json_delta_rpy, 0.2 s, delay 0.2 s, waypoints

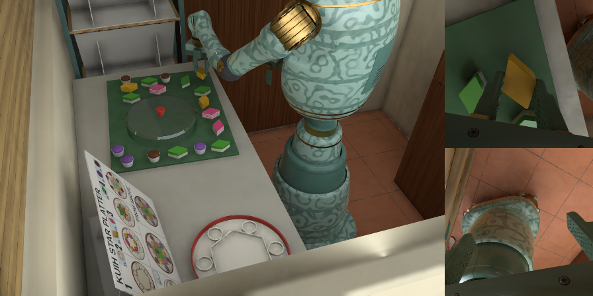R 294 -175 -8, 0 1 -100, 0 -100 -1, 110. L 517 56 60, 0 0 -100, -96 -27 0, 35. Base. Camera -421 1286 1034, 42 -61 -67, -83 -56 0

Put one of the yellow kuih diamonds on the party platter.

{"right": {"position": {"x": 0.1, "y": 0.2, "z": 0.7}, "rotation": {"roll": -0.8, "pitch": 0.2, "yaw": 0.1}}, "left": {"position": {"x": -33.8, "y": 65.3, "z": 25.7}, "rotation": {"roll": 0.1, "pitch": 0.2, "yaw": 6.6}, "grip": 0.28}, "base": {"forward": 0.2, "left": -0.2, "turn_left": -0.1}}
